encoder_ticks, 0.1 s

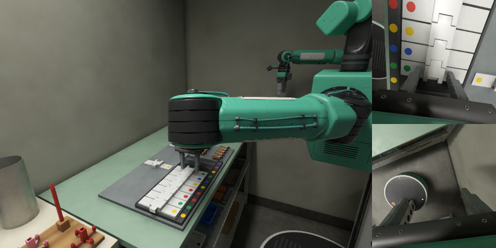R joints 24 111 -8 126 -64 92 -149, 361 -451 267, 0 0 -100, 0 -100 0, 110. L joints 103 59 -115 114 -90 75 -26, 519 308 49, 0 0 -100, 98 17 0, 54. Torso joints 555. Base. Camera 84 869 465, 59 -75 -30, -79 -61 -4
2317,3315,1962,3482,1321,3094,348,110,3222,2716,734,3345,1029,2896,1748,54,555,0,0,2048

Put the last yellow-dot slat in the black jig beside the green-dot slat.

2314,3314,1965,3481,1320,3094,348,110,3227,2700,751,3302,1053,2912,1718,54,555,0,0,2048
